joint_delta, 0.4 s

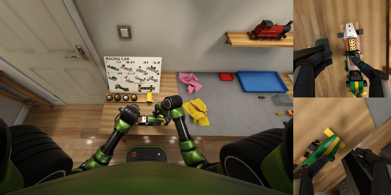R joints -17 -13 119 22 -89 151, 340 -101 894, -28 -8 -96, -58 -78 24, 64, tips 0 -41 145, 12 40 146, -12 40 146. L joints -35 -19 129 -17 -80 -164, 332 97 923, -8 16 -98, 96 -25 -12, 48, tips 0 33 145, 12 -33 147, -12 -32 147. Torso joints 697. Base. Head 0 62. Camera 96 0 1684, 47 0 -88, 0 -100 0

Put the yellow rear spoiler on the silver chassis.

R616504527500473515501t500499500m500500500 L499617407467480528499t500500500i500500500m500500500 B500500500
